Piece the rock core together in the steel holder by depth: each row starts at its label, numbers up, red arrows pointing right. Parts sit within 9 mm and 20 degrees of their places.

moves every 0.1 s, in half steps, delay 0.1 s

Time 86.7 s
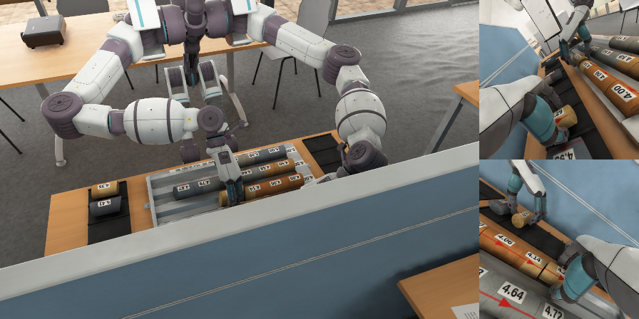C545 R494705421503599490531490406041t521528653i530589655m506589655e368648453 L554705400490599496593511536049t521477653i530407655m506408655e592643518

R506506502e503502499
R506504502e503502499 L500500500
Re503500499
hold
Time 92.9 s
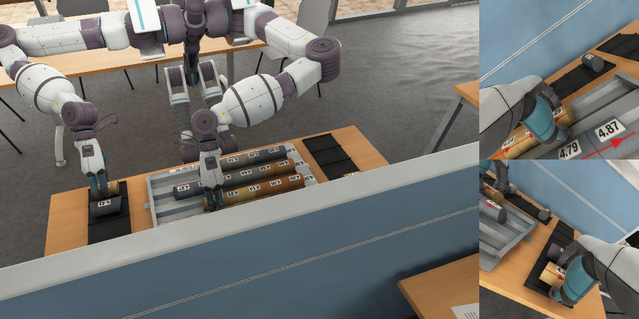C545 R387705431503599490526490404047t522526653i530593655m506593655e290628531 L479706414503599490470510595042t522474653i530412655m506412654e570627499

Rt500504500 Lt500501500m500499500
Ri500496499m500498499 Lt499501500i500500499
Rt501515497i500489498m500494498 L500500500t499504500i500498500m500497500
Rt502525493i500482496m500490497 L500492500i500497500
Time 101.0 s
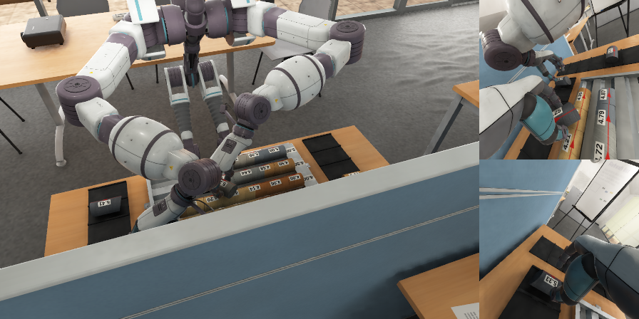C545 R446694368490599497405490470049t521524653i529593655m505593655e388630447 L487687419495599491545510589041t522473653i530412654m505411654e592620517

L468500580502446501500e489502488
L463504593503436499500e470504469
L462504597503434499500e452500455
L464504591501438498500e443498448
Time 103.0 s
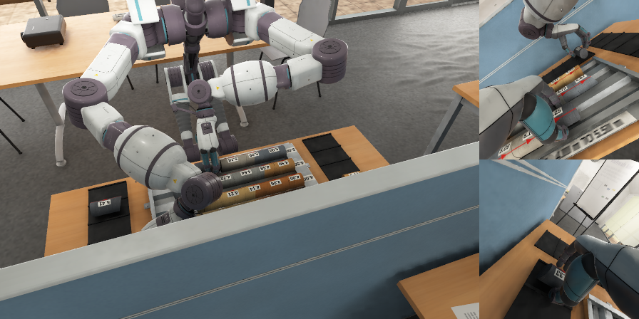C545 R446705366490599497405490471054t521521653i529595655m505595655e391633447 L474704452503600491471510595041t522473653i530412654m505411654e576632503

L506508502
L504504501
Lt501469491
hold
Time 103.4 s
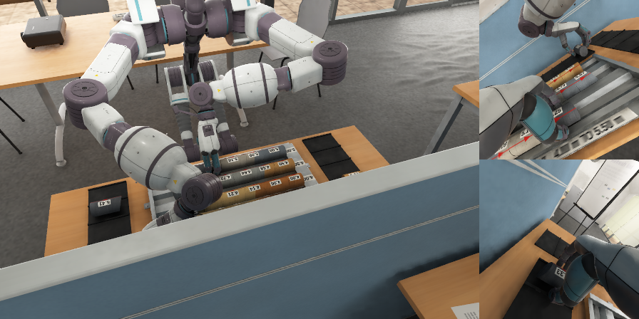C545 R446706366490599497405490470054t521521653i529595655m505595655e391633447 L474706452503600491470510595041t522473653i530412654m505412654e577633504

L502502501
hold
Rt500502500i500498500m500497500 L502504501t501477494i500515496m501508498
R500502500t500506500i500494500m500494500 Lt500492498i500505499m500503499
R500504500 L502502501t500501500i500499500m500499500
Ri500498500m500499500 Le500494500
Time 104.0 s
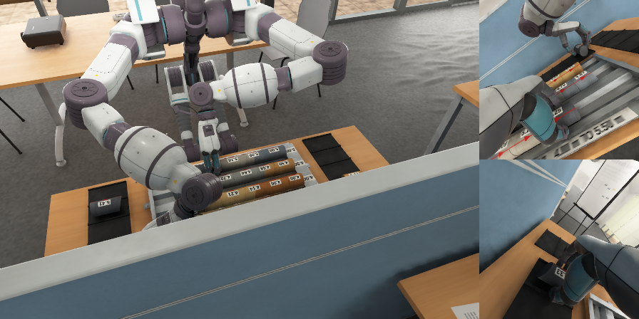C545 R446706366490599497405490471046t521525653i529591655m505591655e391633447 L475706452503600491470510595042t522474653i530411655m506411654e577633504

Rt500504500i500501500 Lt500501500m500499500
Rt500504499i500495499m501497499 Li500499500m500499500
Rt501515497i500487497m501492498 L500500500t500502500i500498500m500497500
Rt502525493i500479495m501488496 L500492500t500503500i500497500m500497500
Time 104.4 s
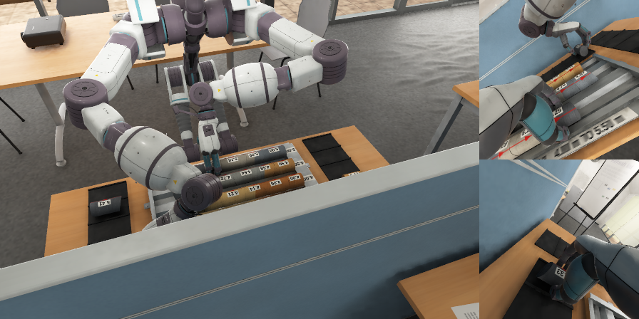C545 R446706366490599497405490470043t521527653i529590655m506591655e391633447 L475706452503600490470510595046t522475653i530409655m506409654e577632504

Rt503528493i500479495m500488497 L501480498i500498500m499497500
R502488501t503528492 L503464499i499500500
R502474501i500480495 L504452499500504500500t499500500i500501500m500501500e508470507
R501452498t503529492 L521448500500516500500m501501500e535458528
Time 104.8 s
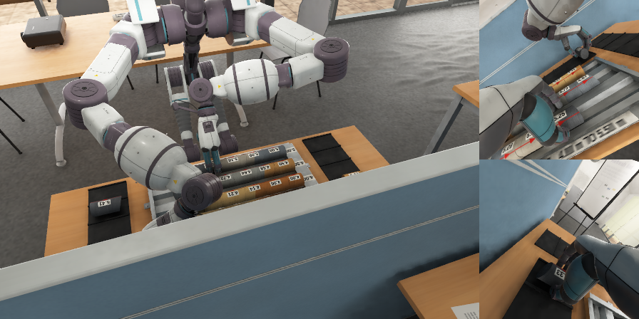C545 R446704366490599497405490470041t522527653i530588654m506589654e391632447 L475699452503600490471510595050t522477653i530408655m505407654e578628505

R499434502500498500500e494454500 L543452497500530500500e567458558
R501430509500488500500e480436504 L570466493500548500500e601470596
R501436515500476500500e464438507 L587482491499562502500t500499500e618482627
R501458521500466500500 L594492491501566503500e608488632
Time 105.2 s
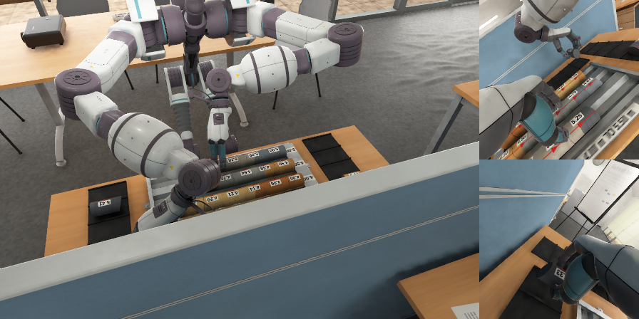C545 R446691368490599496408490462041t522527653i530588654m506589654e387621448 L488692450501600490503510599049t522477653i530408655m506408654e596621522

R500476527500454500500 L589496491501562503500e585480620
R496492530500448500500 L582494489501560503500
R497494528501450498500 L573494490501554503500e544466578
R500494525501458498500 L564496491501546503500
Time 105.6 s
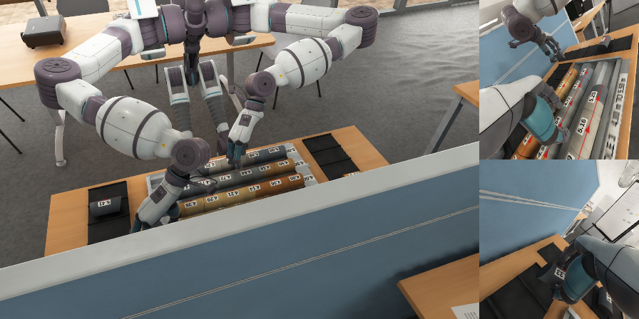C545 R446688374492599493427489433041t522527653i530588654m506589654e372617451 L505691449497600493545508589048t522477653i530408655m506408654e610616543

R501494521500462500500 L559496492501540503500
R501498521500462500500 L557498491502538501500
R500498521501462498500 L558498489500540500500
R497496522501462498500 L558498489500540500500
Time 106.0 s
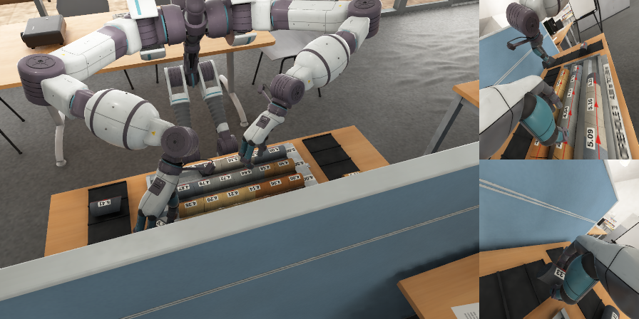C545 R447688378494599491449489415041t522527653i530588654m506589654e361617455 L517690447495600494569508572048t522476653i530408655m506408654e614615551

R497494522501462498500 L557500491502540501500e513552517
R501494523501462498500 L559500492503540499500
R501496523500456500500 L568502491503548499500
R499494529502448501500 L578498487501556498500
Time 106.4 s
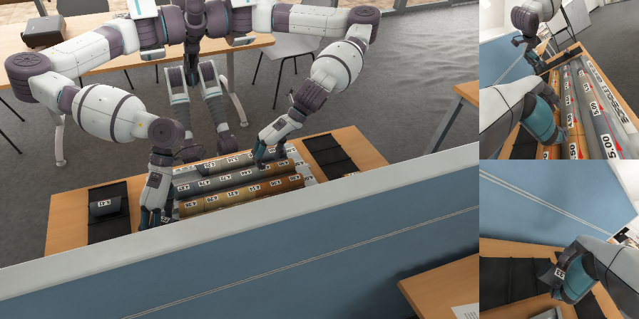C545 R447688383497599489477489403041t522527653i530588654m506589654e350617460 L530690446494600496588507547048t522476653i530408655m506408654e615624553

R498496533503440499500e426504539 L586500488501564498500e489530475
R498496537501432498500e422504544 L597502487501572498500e479520455
R499496542501426498500e424506551 L607502487503578497500e469514435
R498498544503422499500e431506551 L612504484504582495500e458508421
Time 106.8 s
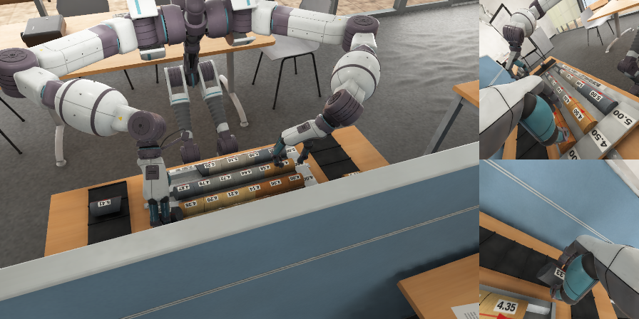C545 R447687392501599490525490404041t522527653i530588654m506589654e335618469 L550690444493600499600507497048t522476653i530408655m506408654e612630545

R499496542503424499500e441504546 L611504483502580494500e455502420
R498496539501430496500e457502536 L602506485502574494500e453496426
R498498537503434497500e468502527 L594506489502570492500e452494428
R500496534503438499500e479502518 L588504489501566492500e455490437
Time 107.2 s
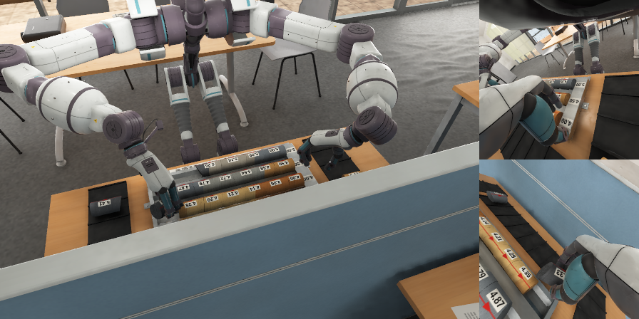C545 R448687401506599492570490429041t522527653i530588654m506589654e325619476 L572690441494600501583506445048t522476653i530408655m506408654e603630531

R500498532503440499500e489508509 L585506490500562494500e459490445
R500498532503442499500e494512504 L582508489500560494500e459474451
R502498532503440499500e501518498 L575508491501556492500e460450455
R503500535504436499500e509522490 L568506491501552492500e460438462
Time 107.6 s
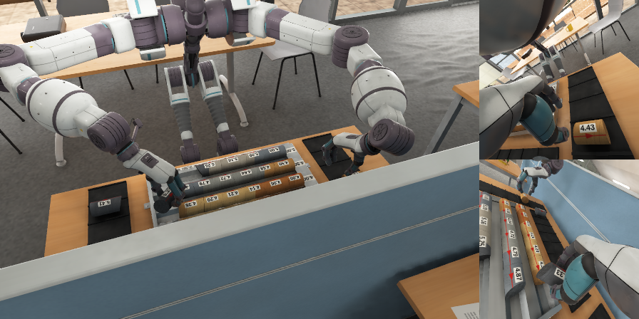C545 R448687408509599495593490466041t522527653i530588654m506589654e324621478 L589692439496600502552504415048t522476653i530408655m506408654e595625521

R502500539504432499500e518524483 L561506495500544494500e468448470
R503500541504426499500e527524475 L548510495499534496500e477472480
R503500543504422499500e535522469 L532510498499522496500e489488490
R505500544504422499500e543514464 L515506499499510496500
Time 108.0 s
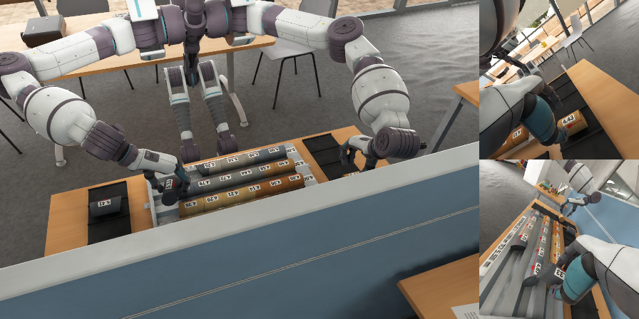C545 R448687416510599501598490517041t522527653i530588654m506589654e328626474 L599693438497600503529503404048t522476653i530408655m506408654e591619516

R505498544504422501500 L504500499
R505498544503420503500
R505500544503420503500e562506457
R507502544504422501500e567502457
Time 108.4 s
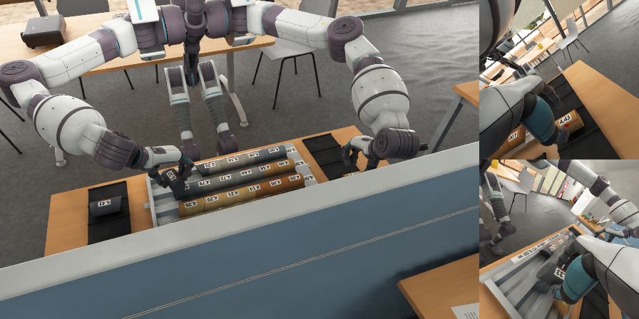C545 R448687426508599506573490568041t522527653i530588654m506589654e339628466 L600693438499600502528503404048t522476653i530408655m506408654e590618516

R507502544503422503500e566500460
R507504544503422503500e564500464
R507500544501422503500e569488463
R506502546501420504500e565480469
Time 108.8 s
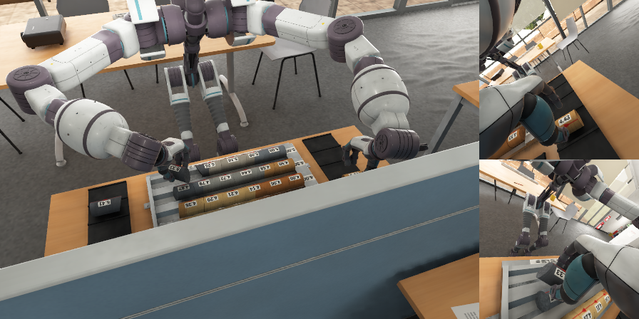C545 R449688435504599509525490596041t522527653i530588654m506589654e351628459 L600693438499600502528503404048t522476653i530408655m506408654e590618516

R505502544501426504500e559488473
R505502537501436504500e554494478
R503506528501450503500e539502483
R502506520501464503500e529500488
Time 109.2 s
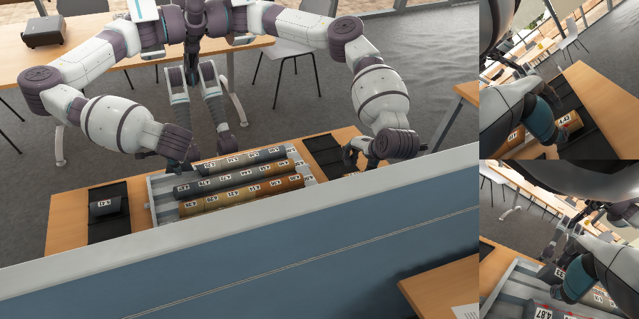C545 R450689443499600510478491597041t522527653i530588654m506589654e361626454 L600693438499600502528503404048t522476653i530408655m506408654e590618516

R500504513501478503500
hold
R501500503501498503500
L500500500
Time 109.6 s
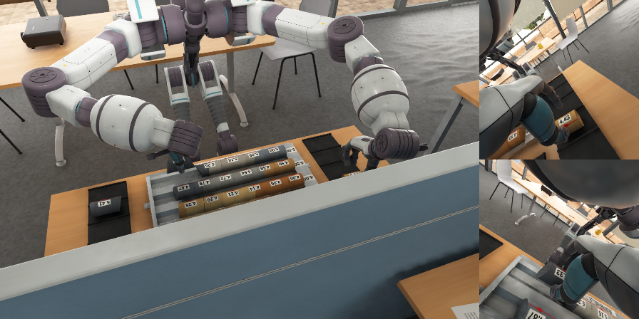C545 R450690445497599510469490594041t522527653i530588654m506589654e363626453 L600693438499600502528503404048t522476653i530408655m506408654e590618516

R500498500
R499506502 L499510502t500503500i500497500m500497500
R497520503500502500500 L497528503
R503536505 L499544504
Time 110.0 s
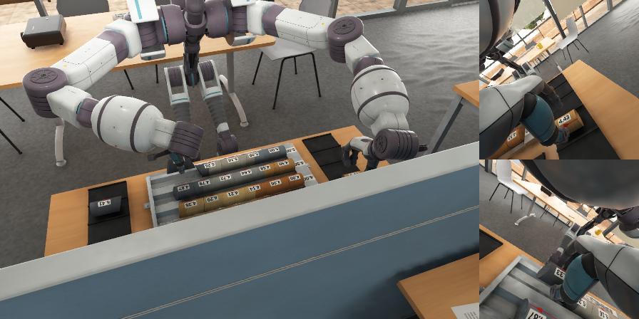C545 R449692445497599510469489595041t522527653i530588654m506589654e363628453 L600696439499600502528503404052t522478653i530406655m506406654e591620516

R513548506e512520495 L499548502
R519550506e519518494 L500542500
R519542506e519516494 L500528500
R515528505 L499516502
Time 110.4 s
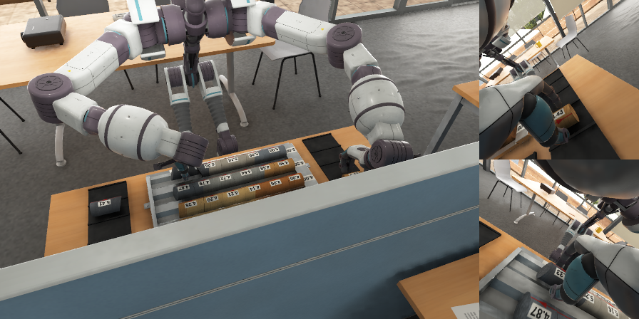C545 R453703446496599510470489595041t522527653i530588654m506589654e366632452 L600705439499600503528503404054t522479653i530405655m506405654e590624515

R511518506 L499508502
R510508503
R510506503
R508504502
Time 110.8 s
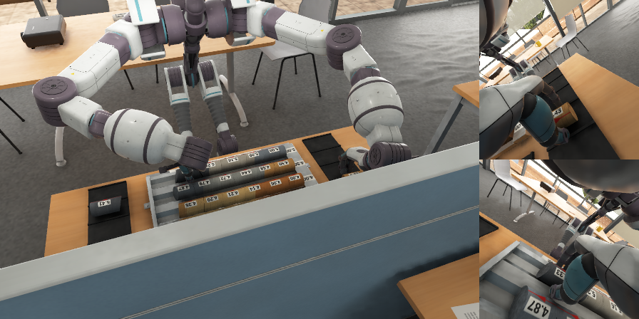C545 R455705447497599510470489595041t523527653i530589654m506589654e368634452 L599706439499600502528503404054t522479653i530405655m506405654e590625515

Rt500529492
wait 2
Rt500515497i500490498m500495499 Lt500496500i500504500m500503500
Rt501500500i500499500m500499500 L500502500t500494500i500505500m500505500
Rt500499500i500501500m500501500 Li500505500
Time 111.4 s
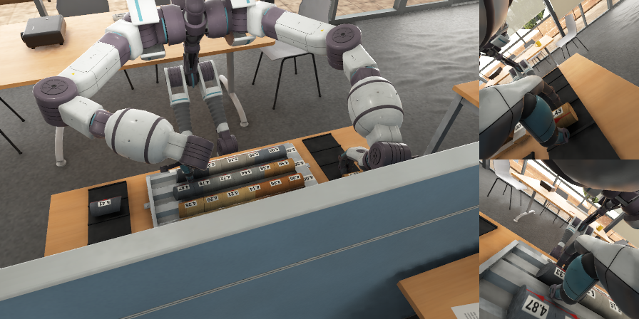C545 R455705447497599510470490595042t523527653i530589654m506589655e368634452 L599706439499600502528503404051t522478653i530407655m506406654e590625515

Lt500501500i500505500m500505500
R501502498t499499500i500500499m500501500 Li500505500m500505500
R500500500t499498500i500500499 Li499500500m500505500
R500492500t499497500i500501500m500502500 Lt500495500i500503500m500501500
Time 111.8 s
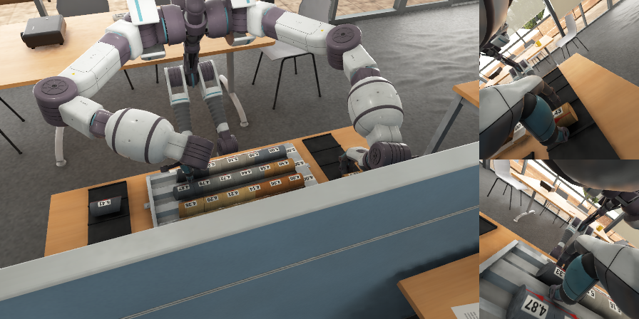C545 R455705447497599510470490595045t524526653i530591654m506591655e369634452 L599706439499600502528503404045t522477653i530412655m506412655e590625515

R500482500500500500500t499497500 L501500498t501482498i500509498m500503499
R500464500 L501490498t502472494i500518496m500508497
R497452497t499499500e496474501 L500476500t502470492i500520494m500511496
R478446489t499500500e484468505 L502452501t502469492i499522494m500513496e501468503
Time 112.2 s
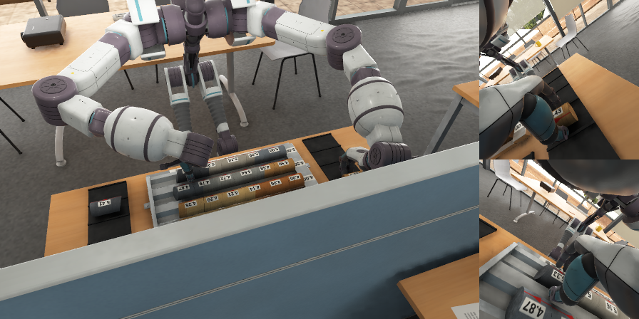C545 R455700447497599510470490595050t523523653i530592654m506593655e368630452 L599705439499600503528503404041t522474653i530412655m506412655e591624516

R457448478t499501500e469472511 L497436501i499522494
R424462461e454458519 L474426496500488500500
R402482447e444458524 L447432489500470500500
R391492439e445452526 L414454480500450500500
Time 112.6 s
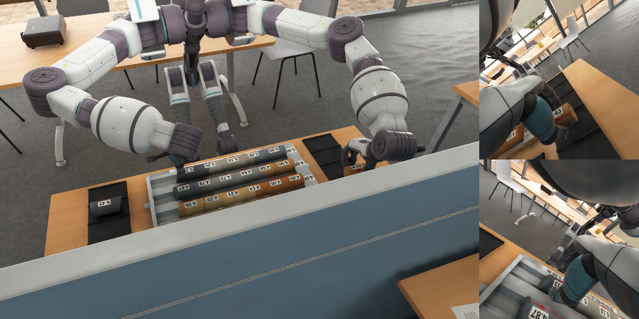C545 R444691441497599510469490595049t522523653i530592654m506593655e358622456 L596692438499600502534502406041t521474653i529413655m505413654e591616516

R390496437e450464526 L389480474502434501500
R392494437499502502500e457462524 L375490472501426503500
R391500439e459478522 L372494473501424503500
R391500439t499500500e462492519 L372490473501424504500
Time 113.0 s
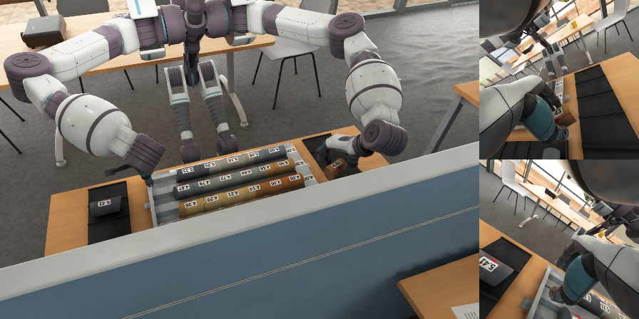C545 R421690427498599511471489595049t522523653i530592654m506593655e348616461 L573688432500600502573501432041t521474653i529413655m505413654e592615518

R391504441 L371492475499424504500
R402506445e474504515 L370492472499422504500e526492530
R420510455e484498510 L370492472498422506500e520484530
R442514466e492498504 L372494473498424506500e512472521
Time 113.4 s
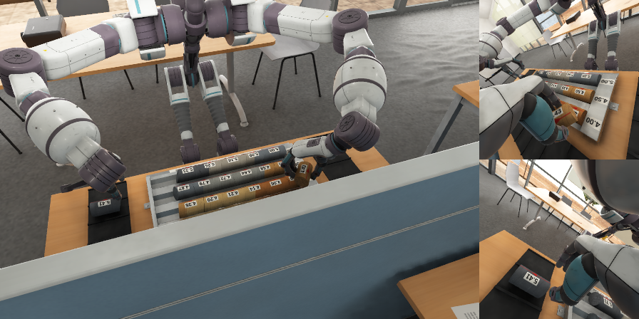C545 R399691415498599511471489595049t521523653i530592654m506593655e342616464 L546687426500600502598501481041t521474653i529413655m505413654e595612522

R461516477e496500501 L372494473496424505500e504462514
R480512489499500502500 L370496474497424503500e487446500
L371498475497426503500e468424489
R500500500 L379498477497432503500e444404478
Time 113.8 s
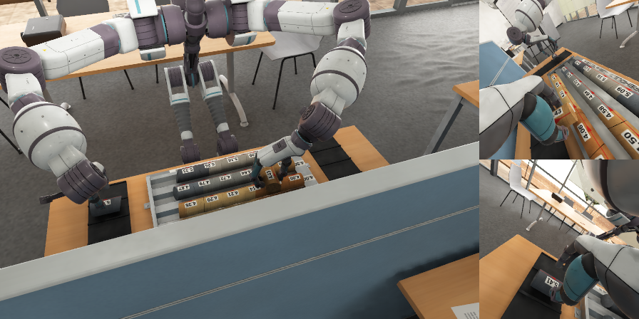C545 R392693411498599511471489595049t521523653i530592654m506593655e342617465 L519687420499600501593501536041t521474653i529413655m505413654e591599521

L391500479497438503500e416384468
L405500482497444501500e394378465
L423500485497454501500e388392468
L437502488497464501500e385406473
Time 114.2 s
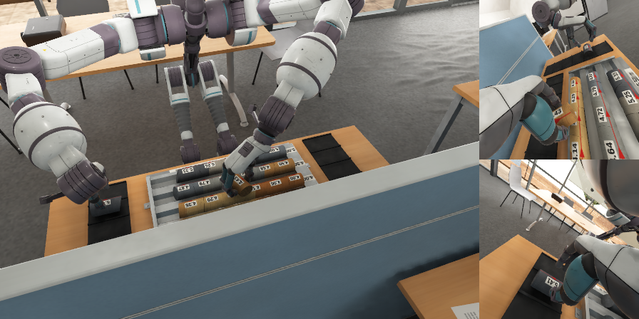C545 R392693411497599510471489595049t521523653i530592654m506593655e342617465 L497687415499600500569501572041t521474653i529413655m505413654e571576514

L441500487498466499500e365406475
L444500490498466499500e354414478
L453500491498472499500e385440486
R498500499 L464500495498480499500e425468490
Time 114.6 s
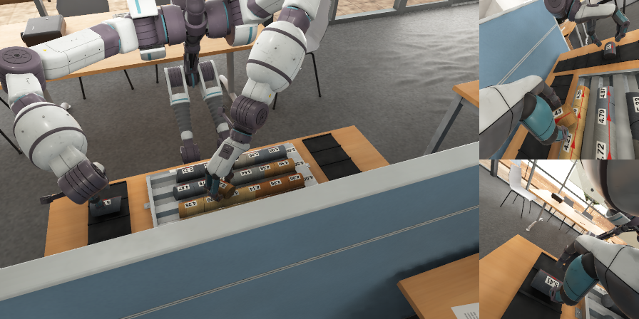C545 R393693411497599510471489595049t521523653i530592654m506593655e342616464 L485687412498600498549502587041t521474653i529413655m505413654e546561509

L472500495500484500500e448484491
L475498494500484500500e452486493
L473500493501482498500e452488493
L468500494501482498500e461494491
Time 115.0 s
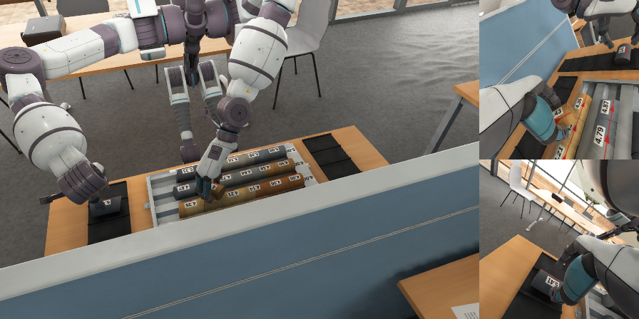C545 R393693411497599510471489595049t521523653i530592654m506593655e342617464 L479688411498600498538502592041t521474653i529413655m505413654e536558508

L468498494498484499500e480506489
L471498493498484499500e495514488
L465498491500478500500e501522484
L432502484500458500500e491548463
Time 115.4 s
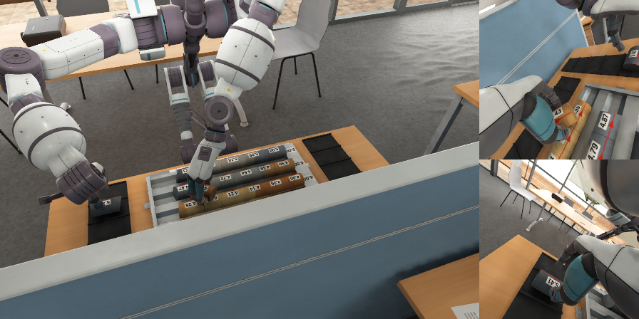C545 R392693411497599510471489595049t521523653i530592654m506593655e342616465 L473688409500600498526502597041t521474653i529413655m505413654e533561505

L398504477500440500500e472574445
L388504476500438500500e455584439
L402504479501446498500e449586443
L429506485499460497500e458576455
